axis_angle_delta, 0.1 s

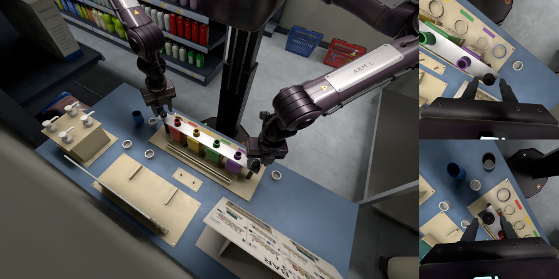R 429 -87 147, 0 0 -100, -87 50 0, 49. L 429 322 147, 0 0 -100, -50 87 0, 47. Base. Camera 765 307 719, -48 -25 -84, -53 85 4

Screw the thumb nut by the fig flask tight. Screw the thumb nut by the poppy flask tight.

right position: 0.1 -0.1 -1.4; rotation: -0.64 0.77 0.02 0.1; gripper: 0.9
left position: 0.0 -0.1 -1.4; rotation: -0.97 -0.24 -0.02 0.1; gripper: 0.7
base: 0.0 0.0 0.0
